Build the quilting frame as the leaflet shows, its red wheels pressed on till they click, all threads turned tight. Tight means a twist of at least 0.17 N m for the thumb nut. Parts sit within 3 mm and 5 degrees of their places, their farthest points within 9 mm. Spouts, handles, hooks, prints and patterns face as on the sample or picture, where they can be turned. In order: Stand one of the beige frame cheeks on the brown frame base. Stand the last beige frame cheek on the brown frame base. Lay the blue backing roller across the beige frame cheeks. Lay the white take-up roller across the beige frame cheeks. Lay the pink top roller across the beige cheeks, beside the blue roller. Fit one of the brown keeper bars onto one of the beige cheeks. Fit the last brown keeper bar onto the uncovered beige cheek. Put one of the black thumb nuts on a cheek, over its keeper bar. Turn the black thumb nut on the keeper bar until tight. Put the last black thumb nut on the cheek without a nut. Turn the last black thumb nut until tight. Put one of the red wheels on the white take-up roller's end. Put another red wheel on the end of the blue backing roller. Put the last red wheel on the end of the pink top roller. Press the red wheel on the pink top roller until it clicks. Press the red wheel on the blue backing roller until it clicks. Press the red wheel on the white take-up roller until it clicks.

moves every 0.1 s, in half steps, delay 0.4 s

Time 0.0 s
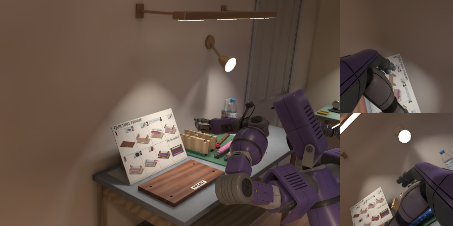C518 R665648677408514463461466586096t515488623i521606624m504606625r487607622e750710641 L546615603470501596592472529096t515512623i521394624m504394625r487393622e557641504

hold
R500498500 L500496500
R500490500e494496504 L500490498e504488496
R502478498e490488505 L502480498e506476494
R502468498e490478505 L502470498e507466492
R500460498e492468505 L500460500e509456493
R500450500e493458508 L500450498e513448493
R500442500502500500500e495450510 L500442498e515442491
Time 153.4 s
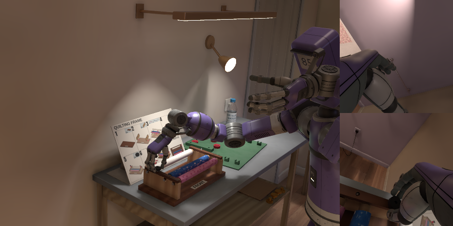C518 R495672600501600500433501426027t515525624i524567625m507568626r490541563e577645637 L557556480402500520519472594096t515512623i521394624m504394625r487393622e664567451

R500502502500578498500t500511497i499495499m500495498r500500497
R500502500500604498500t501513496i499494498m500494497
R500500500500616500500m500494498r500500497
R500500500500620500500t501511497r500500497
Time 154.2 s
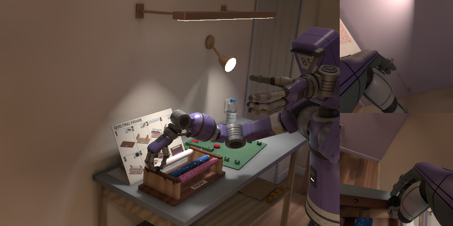C518 R495672599501600500403501477019t515530623i524564625m506565624r490541561e580651637 L557556480402500520519472594096t515512623i521394624m504394625r487393622e664567451

R498498500502622498500r500501498
R500498500502618498500
R500498500502598498500
R500498500502572498500
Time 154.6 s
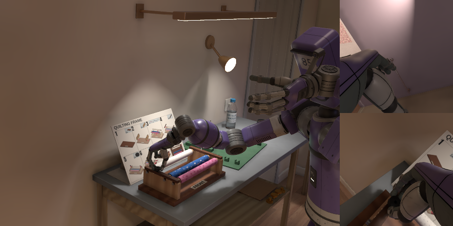C518 R495672599500600499417501556019t515530624i524563625m506564624r490542558e576651623 L557556480402500519519472594096t515512623i521394624m504394625r487393622e664567452

R502498500500538500500
hold
R500500500500502500500
hold
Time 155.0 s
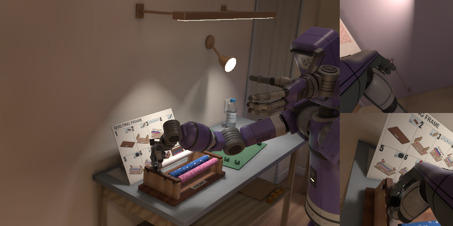C518 R495672599500600499472501596019t515530624i524563624m506564624r490543557e570640605 L557556480402501519519472594096t515512623i521394624m504394625r487393622e664567452

hold
Rt501509498i499496499m500496499r500501499
Rt500503500i500499500m500499500r500500499
R500500502t500499500i500501500m500501500r500499500
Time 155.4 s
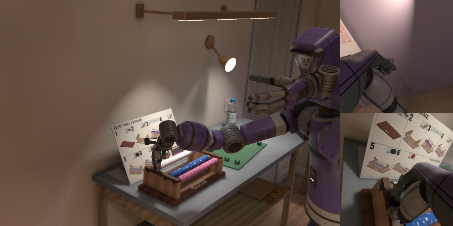C518 R495672599500600499478501598019t515530624i524563625m506564625r490543557e570639603 L557556480402500520519472594096t515512623i521394624m504394625r487393622e664567451

Rt500499500i500501500m500501500r500499501
Rt500498500i500502500m500502500r500500501
Ri500502500
Ri500501500
hold
R500500500500496500500
R500500500500476500500
R500500500500452500500e514542551
R502502502500420500500t500499500i500501500m500501500r500499502
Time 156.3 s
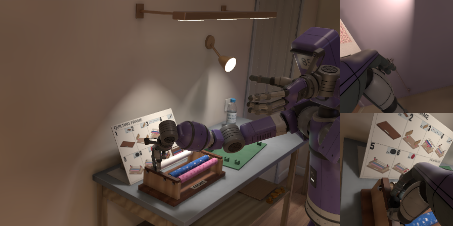C518 R495672600500600499478501598025t515527624i524566625m506567625r490542557e569639603 L557556480402501520519472594096t515512623i521394624m504394625r487393622e664567451

R502502500500396500500i500502500r500499505
R502500500500384500500t500499500r500499505
R500498500498382500500
R500498500498382500500m500501500r500499503e529508588
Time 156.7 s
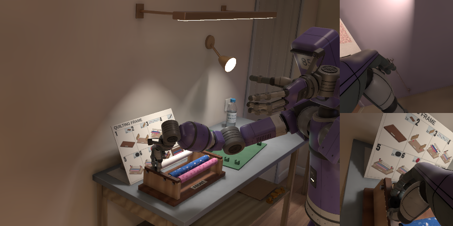C518 R495672599500600500456500590025t515527624i524566625m506567625r490542557e572646612 L557556480402501520519472594096t515512623i521394624m504394625r487393622e664567451

R500500500498382502500t500499500r500499503
R500500502498382502500
R498500502498382500500r500500502
R496496502498382500500i500501500
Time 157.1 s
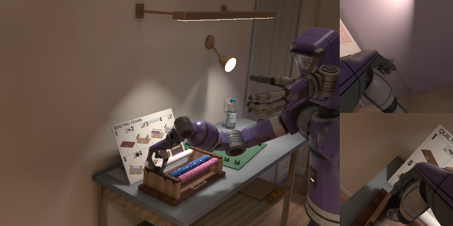C518 R495672599501600500405501530027t515526624i524568625m506568625r490541562e579652631 L557556480402500520519472594096t515512623i521394624m504394625r487393622e664567451

R498498502496384500500t500502500i500499500m500498500
R498498500496404502500t500505500i500497500m500495500
R498498500498434502500t500504500
R500498498500484500500t501500500i500500501m501500500
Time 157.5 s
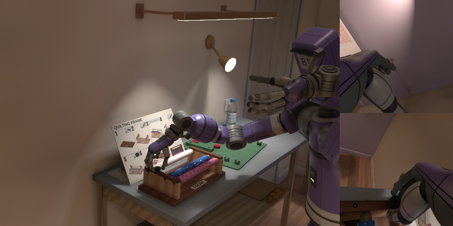C518 R496673599501600501413501450028t515525624i524568625m506569625r490540566e579647639 L557556480402500520519472594096t515512623i521394624m504394625r487393622e664567451

R500498500500534500500t500504499i500501500m500499499r500500499
R500502502500578500500t501510497i499498499m500497498r500500497
R500500502500604500500t501514496i499495498m499495498
R500500498500614500500r500500497
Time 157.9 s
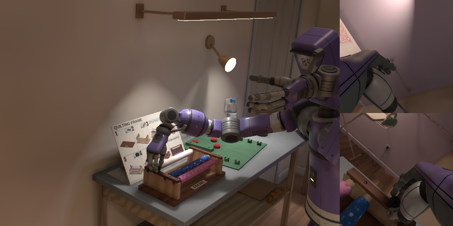C518 R495672600500600499456500410022t515528624i524566625m506565625r490540566e574639635 L557556480402501520519472594096t515512623i521394624m504394625r487393622e664567451

R500498496500620500500i500494499m500495499r500500497
R498498496500620500500
R498498498500618500500i499494499r500501497
R498498498502622500500t502511497
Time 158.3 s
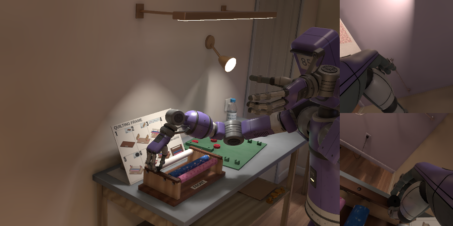C518 R495672600501600500415500447019t515531623i523566625m506564624r490540563e580649640 L557556480402501520519472594096t515512623i521394624m504394625r487393622e664567451

R498498500502620500500r500501497
R498498500502620498500
R498498500502614498500t502509498i499496499m500497499
R500498500502596498500t501504499i500499500m500499500r500500501
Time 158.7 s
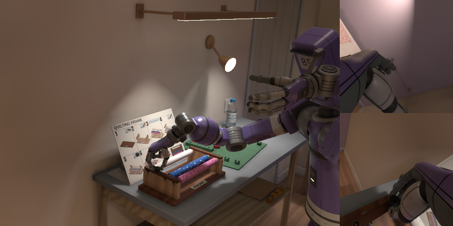C518 R495672600500600498404501528018t514531623i524565625m506563624r490541560e578651629 L557556480402500519519472594096t515512623i521394624m504394625r487393622e664567451

R500498502502570498500t501500500i500501500m500501500
R500498502502516500500t500499500i500502500m500502500
R500500502502466500500t501499500i500503500m500503500
R502502502502422500500e522550576
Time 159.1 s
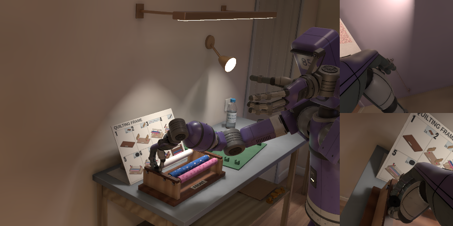C518 R495672599500600498455501589019t514529624i523564625m506562624r490542557e571643609 L557556480402500519519472594096t515512623i521394624m504394625r487393622e664567452

R502502502500396500500i500501500
R502502500500384500500t500500499
R502500500500382500500
R500498500500380500500
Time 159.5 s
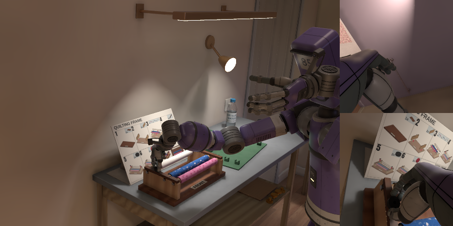C518 R495672599500600499456501590024t514527624i523567625m506565624r490542559e572646613 L557556480402501520519472594096t515512623i521394624m504394625r487393622e664567451

R500500500498380500500t500499500m500502500r500499503
R500500500498380500500t500499501i500501500r500499504
R500500502498378500500
R498498502498378500500t500499501m500501501r500500503
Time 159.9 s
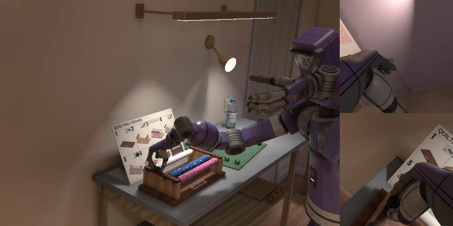C518 R495672599500600500405500531024t515527623i523567625m506566624r490542559e579652631 L557556480402501520519472594096t515512623i521394624m504394625r487393622e664567451

R498498500498386500500t501502501i500498501m500499501r500500504
R498498498496406502500t501501500i500501500m500501500
R500498500498434502500t501507498i500497499m500497499r500500501
R500498500500484500500t500503500i500497500m500498500r500500501
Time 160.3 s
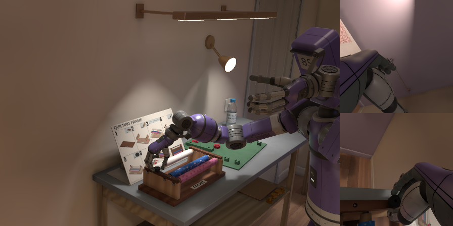C518 R495673600501600501414501449027t514526624i523569625m506568625r490541562e579647639 L557556480402500520519472594096t515512623i521394624m504394625r487393622e664567451

R500498500500532500500t500502500i500499500m500499500r501500500
R502502500500578500500t500507498i500497499m500498499r500500498
R502502500500604500500t501512496i499495498m500496498r500500497
R500500498500616500500t502512496m500495498r500500497
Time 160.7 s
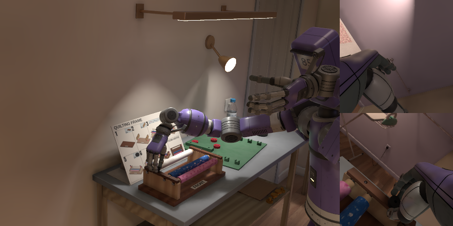C518 R495672600500600500456500410022t515529624i523567625m506567625r490541566e574639635 L557556480402501520519472594096t515512623i521394624m504394625r487393622e664567451

R500500498500618500500t502510498i499494499r500500497
R498498498500620500500r500500497
R498498500500620500500i499493499r500500497
R498500500500620500500t501512497m500495499r500501497
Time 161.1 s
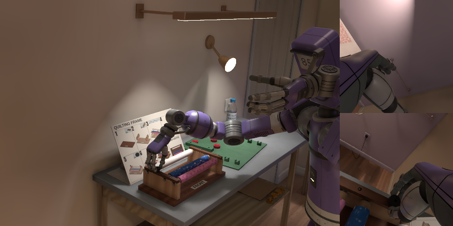C518 R495672600500600500415500447019t515532623i523566625m506565624r490541564e580648640 L557556480402501520519472594096t515512623i521394624m504394625r487393622e664567451

R498500500500618500500
R498500502500622498500t501513496r500501497
R498500502502616498500t501512496m500497499e461446399
R500500502502596498500t501511497i500496499m500499500r500501498
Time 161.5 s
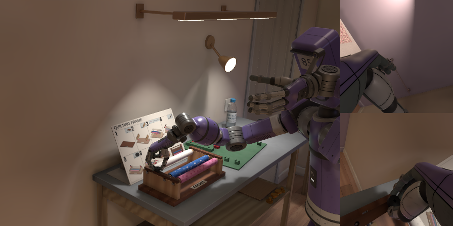C518 R495672599500600499404500528019t515531624i523565625m506564624r490541560e578651629 L557556480402500519519472594096t515512623i521394624m504394625r487393622e664567451

R500500502502570498500t502510498i500497499
R500498502500538498500t502509498i500498499
R500500502500514498500t502509498
Rt502508498i500498500m500499500
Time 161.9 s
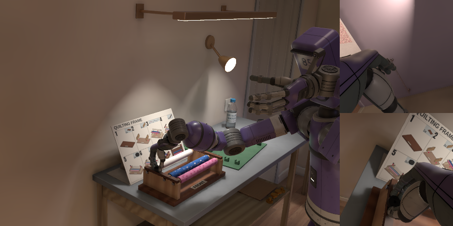C518 R495672599500600499455501589019t514530624i523564625m507563624r490542557e571643610 L557556480402501519518472594096t515512623i521394624m504394625r487393622e664567451

Rr500500501
Rt501506499i500499500
Rt500502500m500499500r499500500
Rt500499500i500500499m500501500r500500499
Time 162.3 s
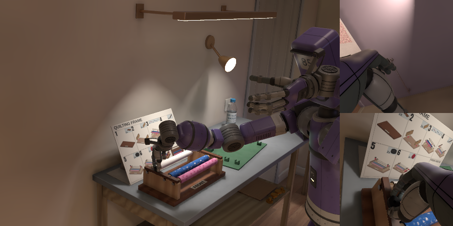C518 R495672599500600499478501598020t514529624i524564625m507564625r490543556e569638605 L557556480402501519519472594096t515512623i521394624m504394625r487393622e664567451

Rt500499500i500502500
R500502502t500499500i500503500m500503500
Rt500498500i500503500m500503500
Ri500501500
Rt501499499
